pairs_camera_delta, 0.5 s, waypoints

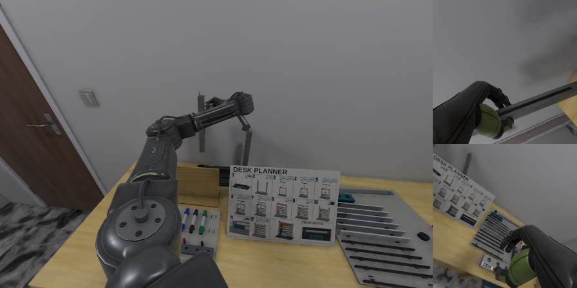R 502 202 148, 0 84 55, 22 -53 82, 36, tips 15 21 124, 24 72 125, 6 73 125, -10 40 66, -22 39 60. L -60 -126 711, -90 31 30, -9 54 -83, 16, tips 15 -32 124, 24 -63 125, 6 -64 125, -10 -43 56, -22 -41 51. Base. Head 58 33. Camera 675, 0 -84 -55

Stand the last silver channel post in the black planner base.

R: position x=+2 y=+1 z=+0 rotation rx=+0.1 ry=-0.1 rz=+0.1 grip=-1 thumb thumb_x=+0 thumb_y=+0 thumb_z=+0 index index_x=+0 index_y=+0 index_z=+0 middle middle_x=+0 middle_y=+0 middle_z=+0 ring ring_x=+0 ring_y=+0 ring_z=+0 little little_x=+0 little_y=+0 little_z=+0 | L: position x=+2 y=+0 z=-1 rotation rx=+0.0 ry=-0.1 rz=+0.1 grip=-15 thumb thumb_x=+2 thumb_y=-26 thumb_z=-10 index index_x=-2 index_y=+13 index_z=-5 middle middle_x=+0 middle_y=+11 middle_z=-5 ring ring_x=+0 ring_y=+0 ring_z=+0 little little_x=+0 little_y=+0 little_z=+0 | base forward=-16 left=+15 turn_left=+0.0
